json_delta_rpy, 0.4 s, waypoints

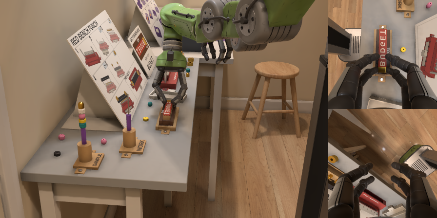R 189 -578 76, 0 0 -100, -67 74 0, 41, tips 18 -28 147, 18 29 147, -18 28 147, -18 -28 146. L 343 -205 52, 2 44 -90, 100 -3 0, 11, tips 18 14 146, 18 -14 147, -18 -16 147, -18 15 147. Base. Camera 275 968 542, 7 -91 -40, -100 -7 0

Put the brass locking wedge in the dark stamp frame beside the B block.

{"right": {"position": {"x": -0.2, "y": -0.2, "z": -0.1}, "thumb": {"thumb_x": 0.0, "thumb_y": -0.5, "thumb_z": 0.2}, "index": {"index_x": 0.0, "index_y": 0.2, "index_z": 0.0}, "middle": {"middle_x": 0.0, "middle_y": 0.2, "middle_z": -0.3}, "ring": {"ring_x": 0.0, "ring_y": -0.8, "ring_z": 0.2}}, "left": {"position": {"x": 0.2, "y": -0.3, "z": 0.0}, "rotation": {"roll": -0.1, "pitch": 0.0, "yaw": 0.0}, "grip": 0.18, "thumb": {"thumb_x": 0.0, "thumb_y": 7.5, "thumb_z": 0.0}, "index": {"index_x": 0.0, "index_y": -7.5, "index_z": 0.0}, "middle": {"middle_x": 0.0, "middle_y": 7.1, "middle_z": -5.1}, "ring": {"ring_x": 0.0, "ring_y": -7.0, "ring_z": -5.0}}, "base": {"forward": 0.1, "left": -0.1, "turn_left": 0.0}}
